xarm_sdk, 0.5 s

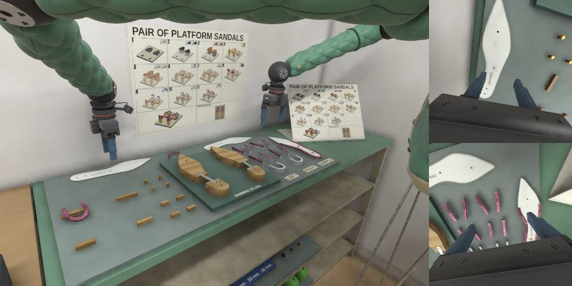R 673 -346 133, 0 0 -100, -19 -98 0, 110. L 923 282 90, 0 -1 -100, -98 18 0, 60. Camera 172 621 441, 61 -70 -37, -74 -67 4
right.set_servo_cartesian([672.8, -345.6, 133.4, -179.9, 0.1, -11.2])
right.set_gripper_position(850)
left.set_servo_cartesian([922.8, 282.3, 90.4, 179.8, -0.4, -100.2])
left.set_gripper_position(462)

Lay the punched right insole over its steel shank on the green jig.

right.set_servo_cartesian([672.6, -345.2, 133.4, -179.9, 0.1, -11.2])
left.set_servo_cartesian([952.4, 312.0, 56.2, 179.9, 0.2, -108.1])
